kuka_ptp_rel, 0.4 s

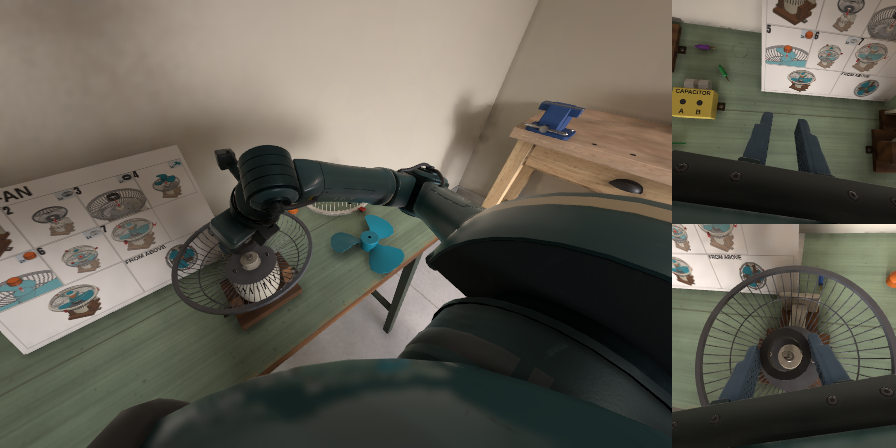R joints 63 38 -59 131 -131 96 58, 439 -96 192, 56 19 -81, 32 -95 0, 54. L joints 76 69 -55 119 -105 86 38, 484 296 267, 54 -8 -84, -14 -99 0, 27. Torso joints 374. Base. Head -38 43. Camera 94 -51 506, 57 -45 -69, -62 -78 0

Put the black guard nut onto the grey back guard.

R: PTP_REL {A1 -3.30, A2 1.05, A3 -2.24, A4 -0.04, A5 -4.14, A6 -3.07, A7 -0.13}
R: GRIP(45.4)
